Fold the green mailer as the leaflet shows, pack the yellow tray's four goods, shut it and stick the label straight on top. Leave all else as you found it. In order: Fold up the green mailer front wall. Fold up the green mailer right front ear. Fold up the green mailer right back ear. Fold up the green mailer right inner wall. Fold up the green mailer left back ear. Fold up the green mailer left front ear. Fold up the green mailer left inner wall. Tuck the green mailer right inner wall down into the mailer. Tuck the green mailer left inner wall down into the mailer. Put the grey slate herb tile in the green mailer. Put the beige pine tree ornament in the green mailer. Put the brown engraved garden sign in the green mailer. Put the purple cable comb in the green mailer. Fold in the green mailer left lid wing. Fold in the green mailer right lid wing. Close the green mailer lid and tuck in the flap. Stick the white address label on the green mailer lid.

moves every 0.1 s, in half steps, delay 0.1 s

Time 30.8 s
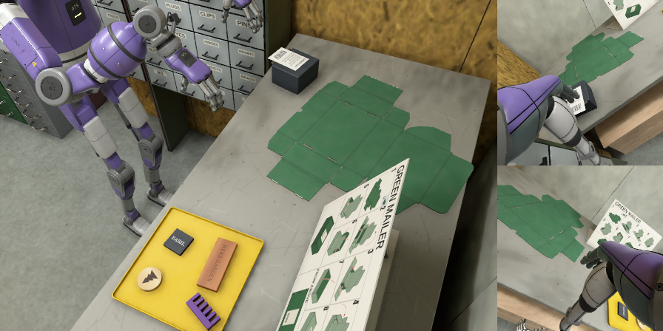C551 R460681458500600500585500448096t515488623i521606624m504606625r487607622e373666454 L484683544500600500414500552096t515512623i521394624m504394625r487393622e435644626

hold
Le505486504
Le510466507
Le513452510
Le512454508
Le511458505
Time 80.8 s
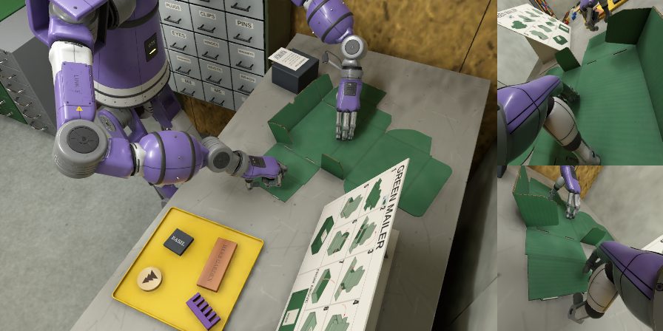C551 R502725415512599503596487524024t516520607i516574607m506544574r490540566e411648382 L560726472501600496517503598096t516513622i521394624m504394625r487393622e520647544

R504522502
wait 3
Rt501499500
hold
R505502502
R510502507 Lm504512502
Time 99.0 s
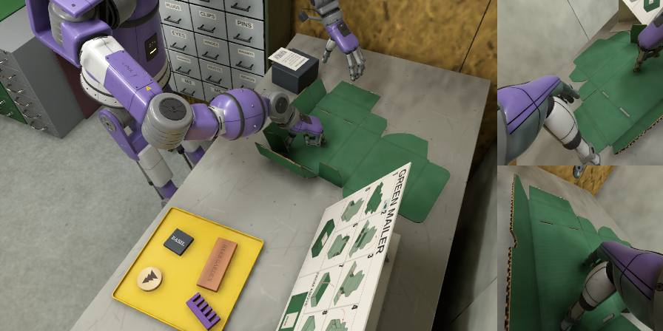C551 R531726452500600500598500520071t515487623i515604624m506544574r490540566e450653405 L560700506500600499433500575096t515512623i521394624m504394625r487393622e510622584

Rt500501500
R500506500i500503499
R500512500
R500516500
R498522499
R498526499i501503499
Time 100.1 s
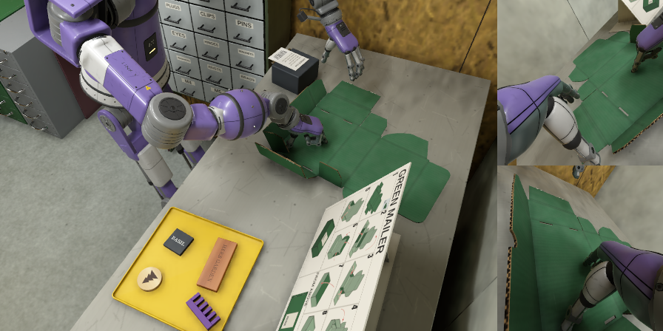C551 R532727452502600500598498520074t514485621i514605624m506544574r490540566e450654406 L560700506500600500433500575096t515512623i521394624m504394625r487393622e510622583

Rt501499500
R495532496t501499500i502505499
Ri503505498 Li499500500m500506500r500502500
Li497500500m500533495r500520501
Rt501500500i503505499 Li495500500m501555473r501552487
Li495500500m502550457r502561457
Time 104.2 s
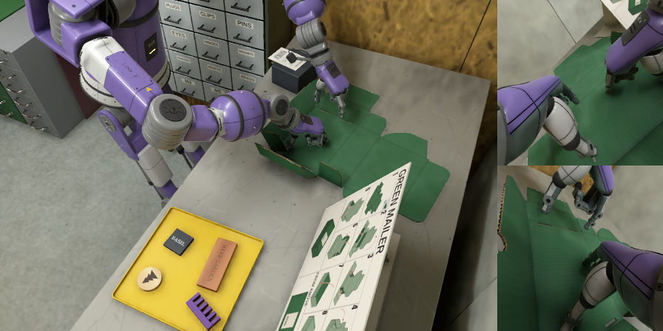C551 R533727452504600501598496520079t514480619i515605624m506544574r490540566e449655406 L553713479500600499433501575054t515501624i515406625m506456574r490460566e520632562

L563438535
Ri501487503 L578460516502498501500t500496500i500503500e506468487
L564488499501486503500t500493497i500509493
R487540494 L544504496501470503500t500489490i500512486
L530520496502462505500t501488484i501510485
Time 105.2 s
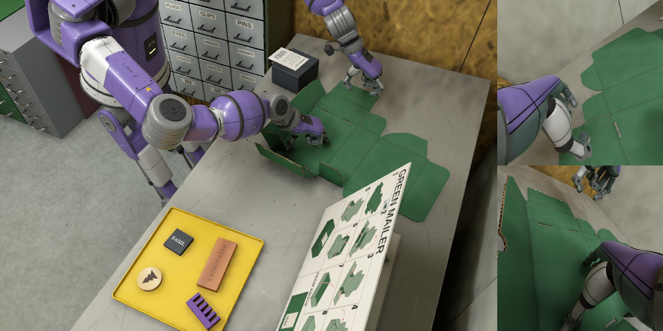C551 R533727452504600501598496521079t514480618i515605624m506544574r490540566e449655406 L575707483495600501409495541031t515485611i515422611m506456575r490460566e522627556

L531530494503462503500t500500501i500500499
L531530494503462503500t501504498i500496498m500500501r500500501
L528530495502462505500i500498498
L527528495503464503500t500501497
L524528496503464503500
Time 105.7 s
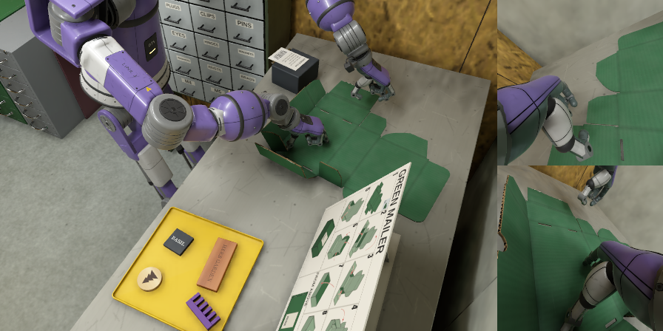C551 R533727452504600501598496521079t514480618i515605624m506544574r490540566e449655406 L582714482490599499401490507030t516484608i516422608m506456574r490460566e524632543

Rt503504502 L521528497503466503500
L519538498501480503500
L515544496500494500500
L511532496
hold
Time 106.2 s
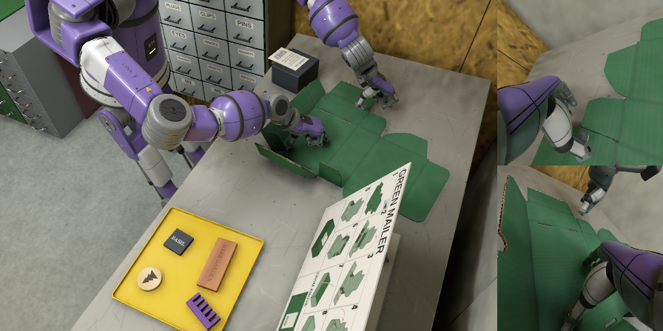C551 R533727452504600501598496521079t514480618i515605624m506544574r490540566e449655406 L586723482488599498401488488030t516484607i516421607m506456574r490460566e522640532

hold
Ri502487504
hold
hold
Ri502487503 L504504500
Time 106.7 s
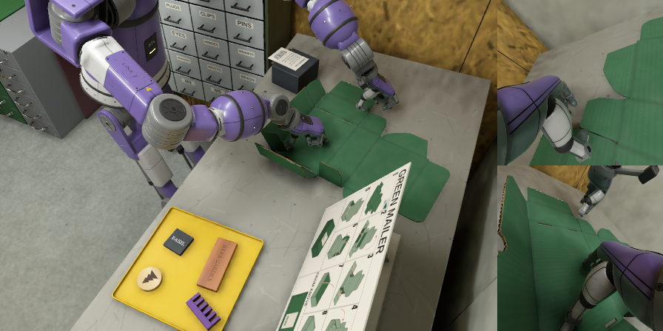C551 R533727452504600501598496521078t514480618i515604624m506544574r490540566e449655406 L586724481488599498401488489030t516484607i516421607m506456574r490460566e522641531

Ri502488503 L507506499
Rt503504502
hold
hold
Ri502487503 L503524499
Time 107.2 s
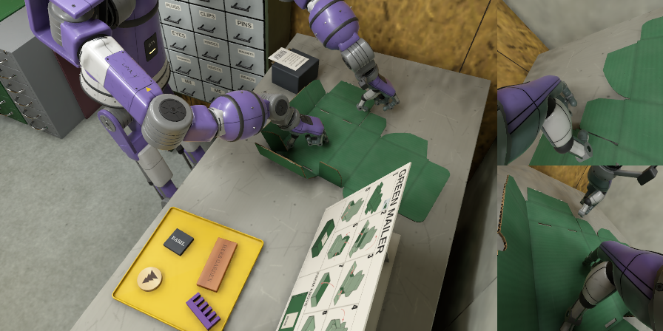C551 R533727452504600501598496521079t515480618i515605624m506544574r490540566e449655406 L586724481488599498401488489030t516484607i516421607m506456574r490460566e522641530

L503544497
L502538496
hold
Rt503504502
Ri501487503
hold
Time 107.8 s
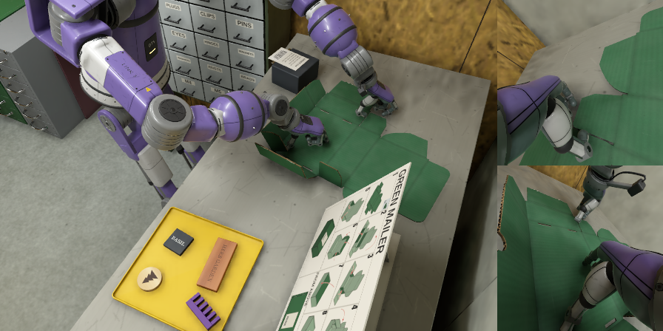C551 R533727452504600501598496521079t515481618i516605624m506544574r490540566e449655406 L586730481488599498401488489030t516484607i516421607m506456574r490460566e520645527

hold
hold
hold
hold
hold
hold
hold
hold
hold
hold
hold
hold
Ri501486503
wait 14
L498504495
L494504489
L493504486e502494492
L493502486
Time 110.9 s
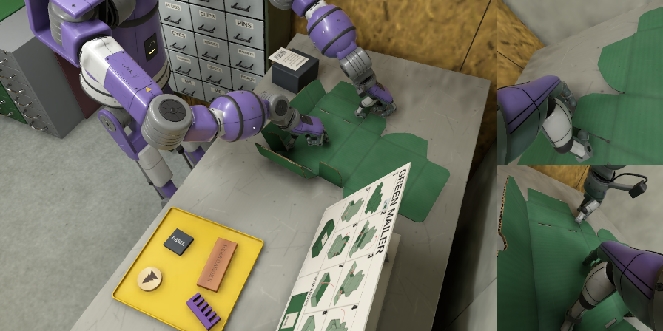C551 R533727452504600501598496521079t515481618i515605624m506544574r490540566e449655406 L585730480488599498401488488030t516484607i516421607m506456574r490460566e520645527

L496492489
L498482490i500502500
L497472488
L494464484i500504500
L490460478i501505499
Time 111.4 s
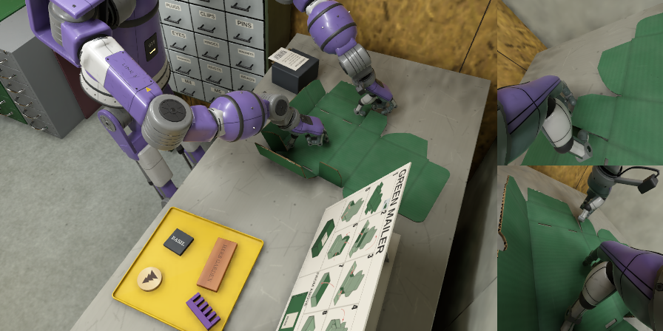C551 R533727452504600501598496521079t515480618i515605624m506544574r490540566e449655406 L584725479489599499401489488032t516484607i515418608m506456574r490460566e521642528

L484460473i501506499
L477464463499512502500
L472472456499524502500i501506499
L468486455501534503500e504482502
L470502460501538503500e502490501
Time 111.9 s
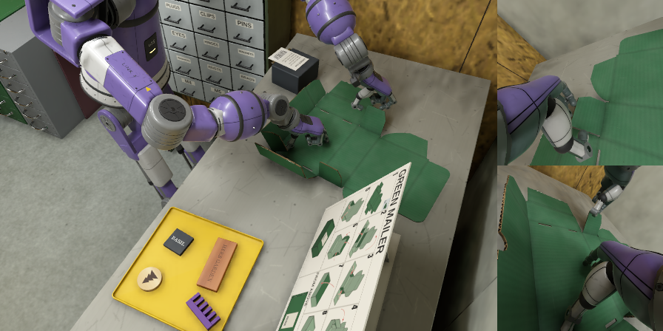C551 R533727452504600501598496521079t515481618i515605623m506544574r490540566e449655406 L579714472489599499401489498029t516484607i516423606m506456574r490460566e523635531

L475510469501540503500i500501501e502496505
L479508475499538502500i500500501
L478516477499538502500i500499501
L482520476500540500500i500499501
L485526480500540500500i500498501
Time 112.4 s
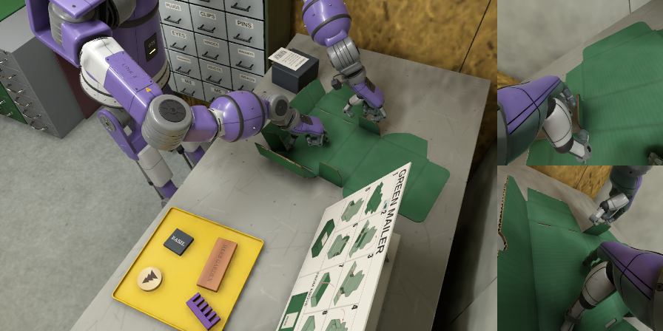C551 R533727452504600501598496521079t515481618i515605624m506544574r490540566e449655406 L572717464489599504406488532029t516484607i516424607m506456574r490460566e523634531

L487530481499538502500
L489540482499536502500i499498500
L489546482500532500500
L492536488500520500500i500498500
L503510499
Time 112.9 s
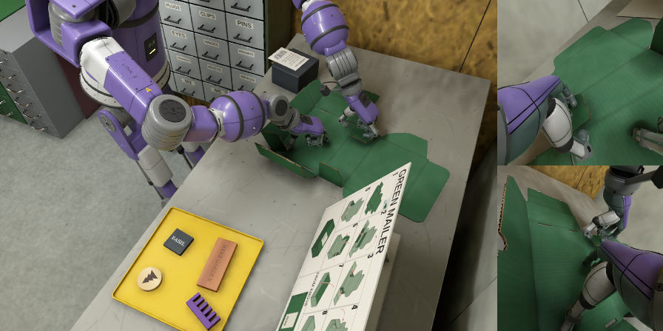C551 R533727452504600501598496521079t515481618i515605624m506544574r490540566e449655406 L568726460491599507421488560030t516484607i516422608m506456574r490460566e522640530

L526472521i500499500e505478518
L547446541e509464533
L566452559e507476534
L571474570e502496529
L554468575i500501500e503486547
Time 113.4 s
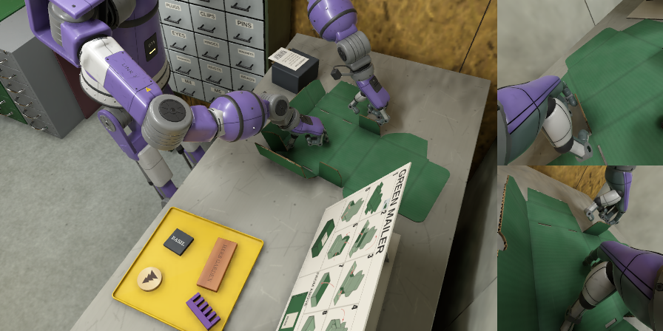C551 R533727452504600501598496521079t515481618i515605623m506544574r490540566e449655406 L578717469491599507422488561031t516484607i516421608m506456574r490460566e523636535

L524448577500500500500t499503504i499498504
L481438566496506494500t499508511i499492512
L445440554490512489500t502511515i500493514
L419458547490514489500t500507511
L413474546491512491500i500498504
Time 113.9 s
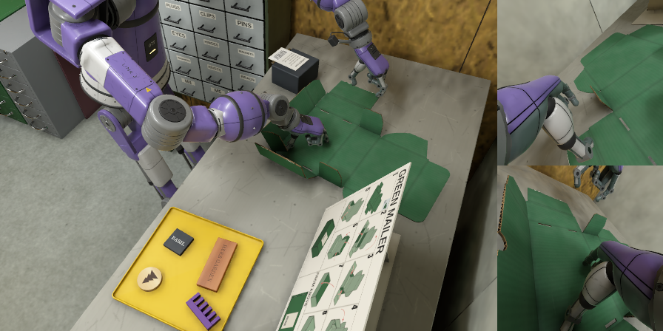C551 R533727452504600501598496521079t515480618i515605624m506544574r490540566e449655406 L575703487497600503425496566044t516494621i515413621m506456574r490460566e522628557

L416492550495512496500i500498502
L422504555497512501500t500501500e459494580
L424512560501510503500t500501500e455496574
L430512556501510503500e454500567
L456510535e470500541
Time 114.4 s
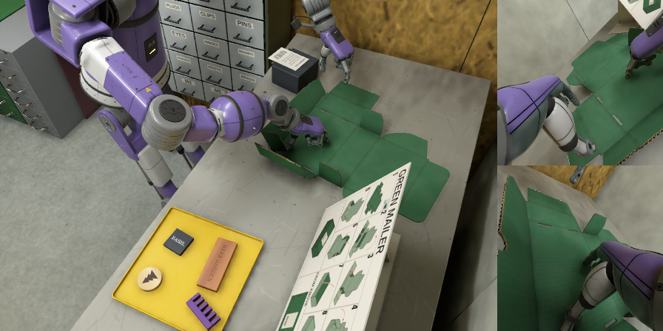C551 R533727452504600501598496521079t515481618i515605624m506544574r490540566e449655406 L554701501501600500431501573047t515496623i515411624m506456574r490460566e511626582

L483508512
R489542495
hold
hold
hold
hold
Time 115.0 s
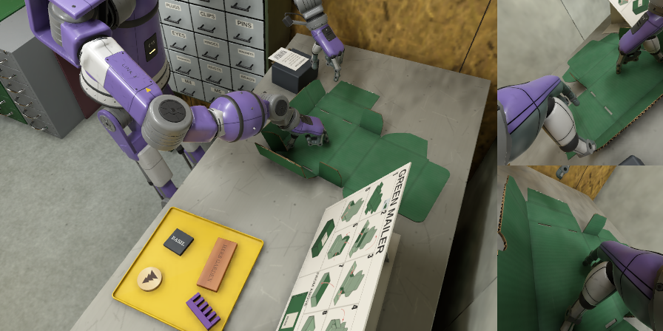C551 R533727452504600501598495521079t515480618i515604624m506544574r490540566e449655406 L550702504500600500433500574047t515496623i515411624m506456574r490460566e508626587

hold
L502526505
L502548510
L503554508
L504548502
L506542496
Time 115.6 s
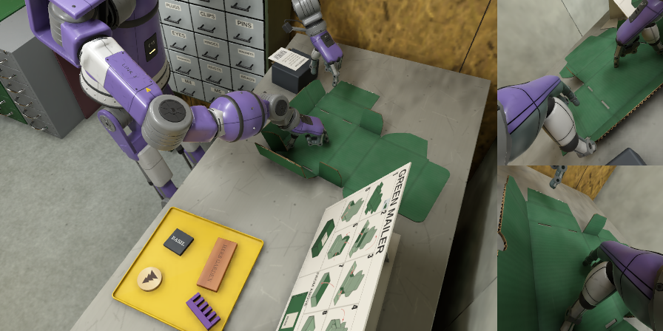C551 R533727452504600501598495521079t515480618i515604624m506544574r490540566e449655406 L550710506500600500433500574047t515496623i515411624m506456574r490460566e508628586

L510536493
L515530487
L519524482
L525516479
L529508476t499500500
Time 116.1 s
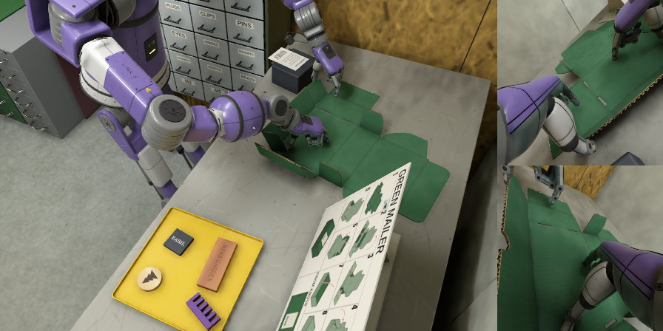C551 R533727452504600501598495521079t515480618i515604624m506544574r490540566e449655406 L552718504500600500433500574047t515496623i515411624m506456574r490460566e511632581

Ri502487504 L521504483
hold
hold
Lt500499500
hold
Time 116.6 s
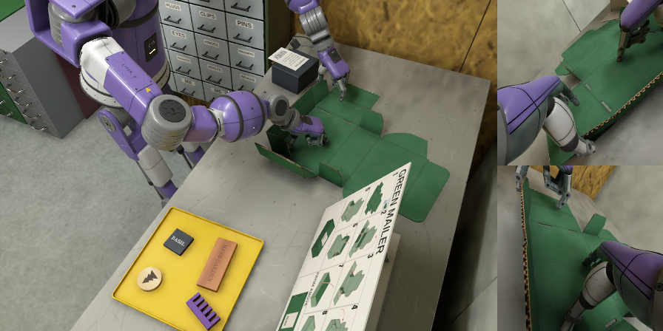C551 R533727452504600501598495521079t515480618i515604624m506544574r490540566e449655406 L555719501500600500433500574047t514496623i515411624m506456574r490460566e513632577

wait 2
L523502484
L539502467e524494458
L545504455t500500499
L536508450t499500499
L522510446t498499500
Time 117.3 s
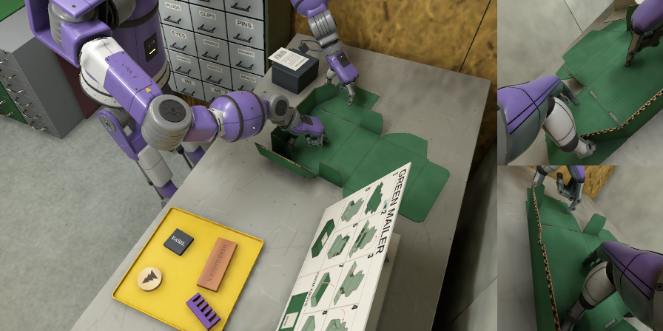C551 R533727452504600501598495521079t515480618i515604624m506544574r490540566e449655406 L562719494500600500433500574047t514496623i515411624m506456574r490460566e517632570

L509508442t497499500
L494502447
L479498449
L464496457
L456496467
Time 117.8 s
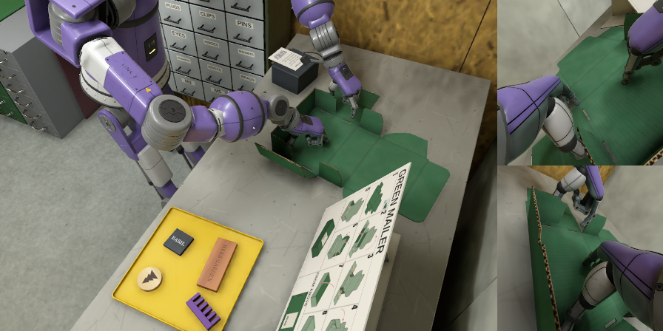C551 R533727452504600501598495521079t515480618i515604624m506544574r490540566e449655406 L560719480500600500433500574046t510495623i515411624m506456574r490460566e520635560

L451498478t501500501e499504502
Ri501487503 L449502488
L446510497
L450516504t502499500
L472512505
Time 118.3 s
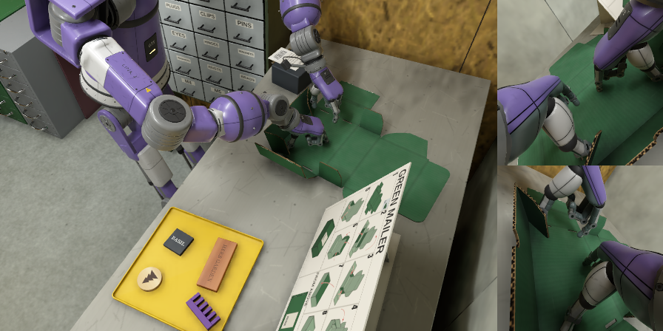C551 R533727452505600501598495521079t515480618i515604624m506544574r490540566e449655406 L545719477500600500433500574046t510495623i515411624m506456574r490460566e520637561

L497502501
Rt502504502 L537478506
L568452515t500502500
L566430533t502502500e497446525
L552426546t503502500e491446540
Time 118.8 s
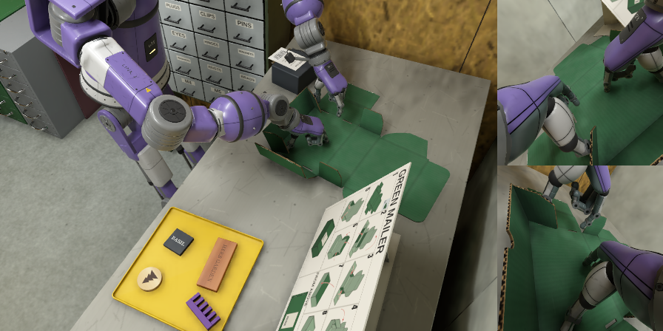C551 R533727452505600501598495521079t515480618i515604624m506544574r490540566e449655406 L552713480500600500433500574046t511495623i515411624m506456574r490460566e519634564

L560438543e492458527
L574460530500498500500t502499499i500503496e499474506
Ri502487503 L564480518499484502500t501495493i500508487
R487542494 L534506513500470504500t501489484i500509484
L520514514501464503500t501486493i500506500m500500499r500500499
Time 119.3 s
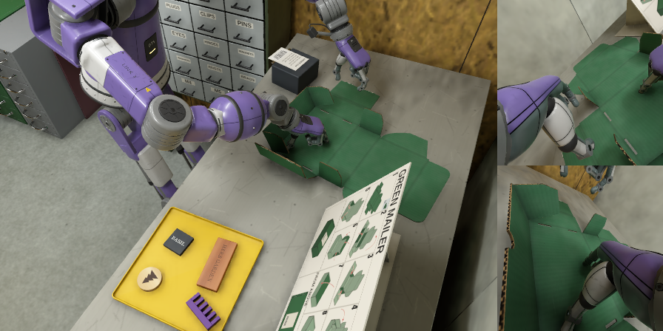C551 R533727453505600501598495521079t514480617i515604624m506544574r490540566e449655406 L566701488499600499428500569039t515492619i515418615m506456574r490460566e518625568

L517518516501462503500t500500498i500500498m500501500r500500499
L518520519501462503500t500500495i501501495m500501500r499500500
L519522522503462503500t500495499i501508496m500500499r500500499
L520524524502462505500t499502499i500499498m500499500r500500501
L519524522500464504500t500501501i500501499e505506489
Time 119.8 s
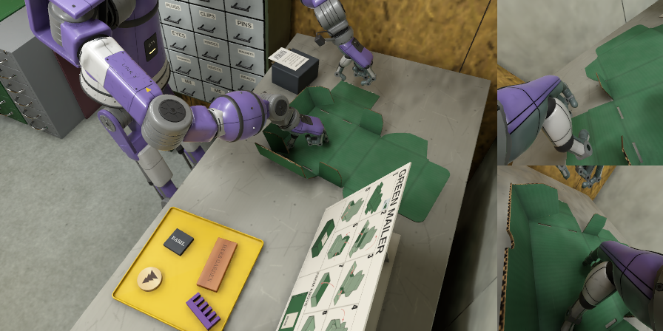C551 R533727452504600501598495521079t514480618i515604624m506544574r490540566e449655406 L570705494496600500408497540026t516482611i516425610m506457574r490460565e519628567

L519524522501462503500t500494498i501506496m500500498r500500498
L519524522501462503500t500500498i500499500m500500501r501500500
L518524524501464503500t501502496i500496500m500500501r500500501
Rt503504502 L518524524501464503500i499494500r500500501
L518524524502462505500t500502498
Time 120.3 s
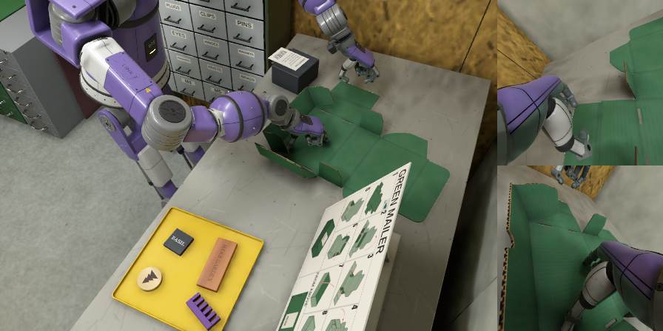C551 R533727452504600501598495521079t515480618i515604624m506544574r490540566e449655406 L574711500494600498400494507029t516484608i516423608m506456574r490460566e520631565

L518524524502462505500
L518526524500462504500
L519524522501464503500e505508478
L518524524501462503500e505508474
L519522522501462503500
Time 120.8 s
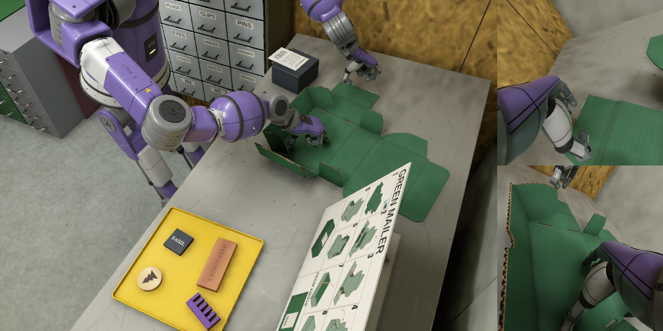C551 R533727452505600501598495521079t515480617i515605624m506544574r490540566e449655406 L578717506491600496404490473030t516485607i516421607m506456574r490460566e521634560

L515524520502460505500
L513524515502464505500
L510528511501478503500
L509538509500492500500
L505546504
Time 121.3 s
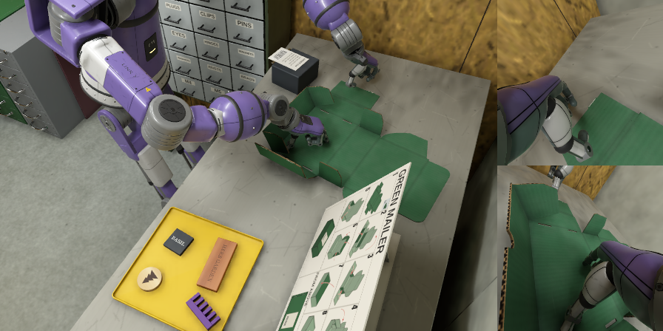C551 R533727452505600501598495521079t515480617i515605624m506544574r490540566e449655406 L580723511490599493416488447030t516485607i516421607m506456574r490460566e521638553

L503544499
L503530497
hold
hold
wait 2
L503502499
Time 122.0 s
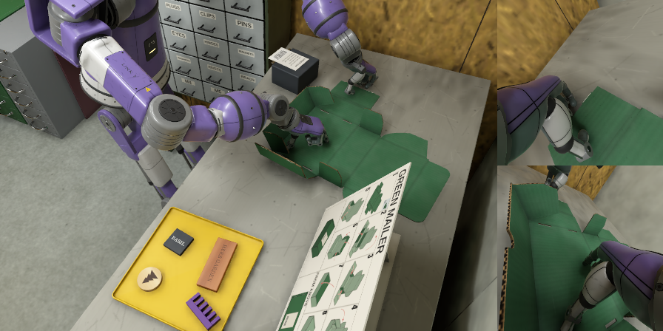C551 R533727452505600501598495521079t515480617i515605624m506544574r490540566e449655406 L581730511490599493416488447030t516485607i516422607m506456574r490460566e521642551

hold
L500502496
L496504489
L493504486
L493504486
L496498489
L500492496e504488500
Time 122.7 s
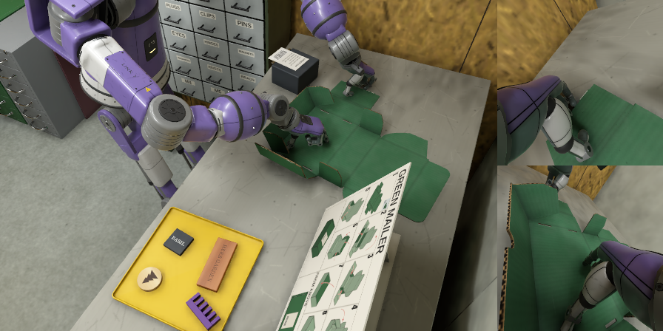C551 R533727452505600501598495521079t515480617i515605624m506544574r490540566e449655406 L579730509490599493416488447031t516485607i516421607m506456574r490460566e521643550

L502484496i500502500
L500480496
L497474492i500503500
L495466487
L489462480i501505499
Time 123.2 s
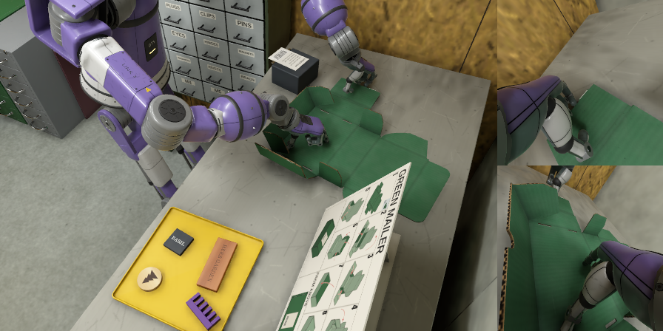C551 R533727452505600501598495521079t515480617i515604624m506544574r490540566e449655406 L578725508490599493416488447032t516485607i515419608m506456574r490460566e521639552

L484460473i501506499
L478466466i501508498
Rt503504503 L475470462
L481484469i501509498
Li500501500
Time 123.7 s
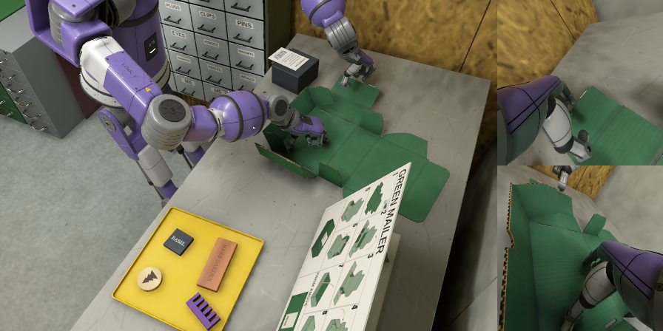C551 R533727452505600501598495521079t515480617i515605624m506544574r490540566e449655406 L573715502490599493416488447030t516485607i516423607m506456574r490460566e522635553

Ri502487503 Li499497501
hold
L503502499
Li500499500
hold
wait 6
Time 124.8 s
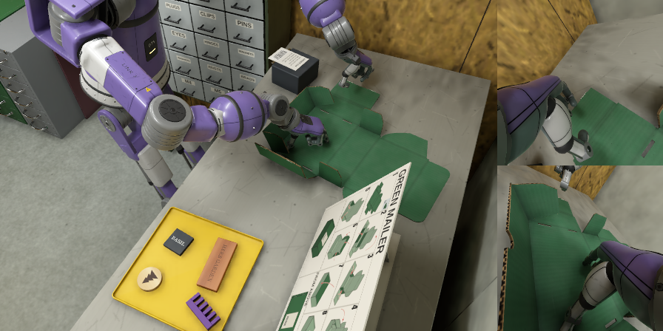C551 R533727452504600501598496521079t515480618i515605624m506544574r490540566e449655406 L572713501490599493416488447030t516485607i516422607m506456574r490460566e522634552

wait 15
L526516529e498500508
L547528557e497504516
L546540558
L528546535
L517548516
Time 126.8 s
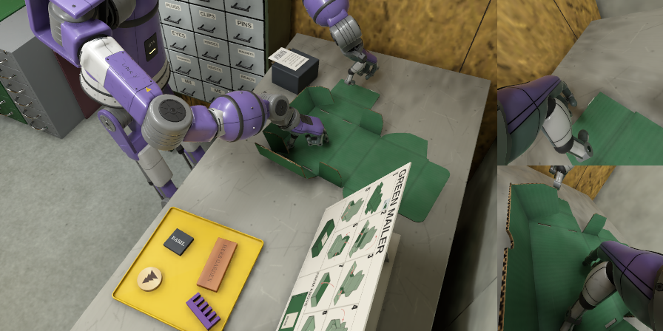C551 R533727452504600501598496521079t515480618i515605624m506544574r490540566e449655406 L579719510490599493416488447030t516485607i516422607m506456574r490460566e522636554

Ri501487503 L508550506
L503544499
L500532496
L498518490
L495510487
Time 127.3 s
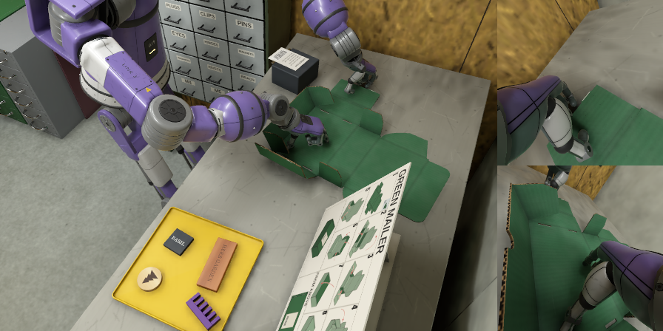C551 R533727452504600501598496521079t515480618i515605624m506544574r490540566e449655406 L580729511490599493416488447030t516485607i516422607m506456574r490460566e521642551

L491504485
L492502488
L497502492
L499504493
hold
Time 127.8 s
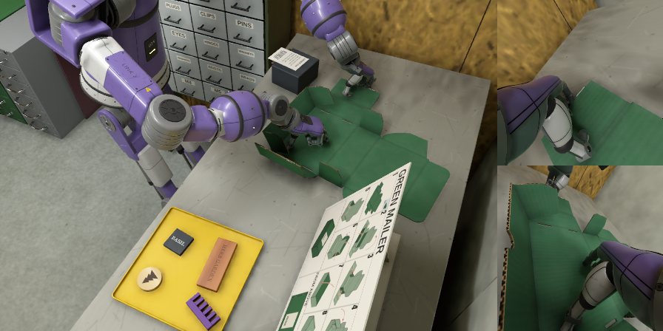C551 R533727452504600501598496521079t515480618i515605624m506544574r490540566e449655406 L578729508490599493416488447031t516484607i516421608m506456574r490460566e521642550

Li500502500
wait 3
L508502506
L514502513
L512500512
L504498502
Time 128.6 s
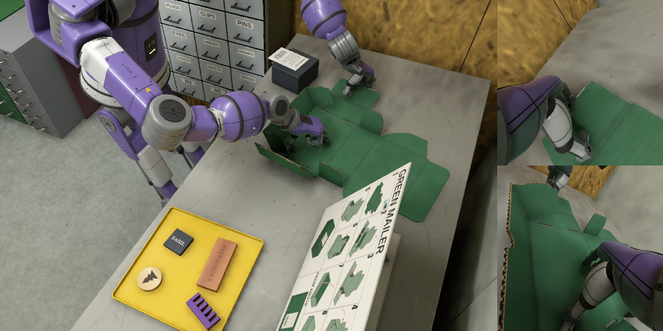C551 R533727452504600501598496521079t515480618i515605624m506544574r490540566e449655406 L579729509490599493416488447030t516485607i516422608m506456574r490460566e521642551

L500498491i500499500
L495500487
L494498489
L497492492e503488497
L501490494i500503500
